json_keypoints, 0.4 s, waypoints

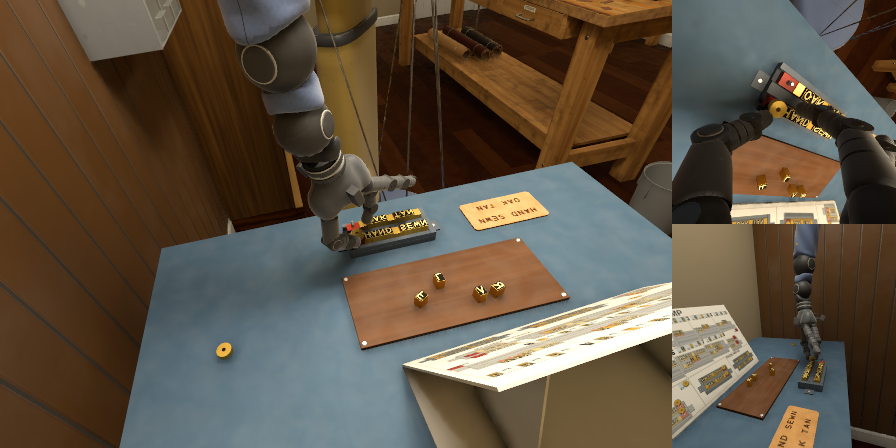R 170 -729 62, 15 31 -94, 40 85 34, 79, tips 0 -26 176, 15 24 178, -15 125 156. Base. Camera 353 -1179 528, -34 65 -68, 92 38 -10
{"arm": {"points": [152.0, -766.1, 175.0, 149.8, -771.0, 45.4, 189.6, -687.3, 79.0], "thumb": [0.0, -26.2, 176.3], "index": [15.2, 24.4, 178.1], "middle": [-15.2, 125.3, 156.5]}, "base": [0.0, 0.0, 0.000]}

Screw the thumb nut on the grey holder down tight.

{"arm": {"points": [136.4, -758.4, 174.4, 136.7, -756.7, 47.3, 170.9, -685.6, 76.1], "thumb": [0.0, -20.5, 174.4], "middle": [-15.2, 126.6, 155.5]}, "base": [0.0, 0.1, 0.000]}
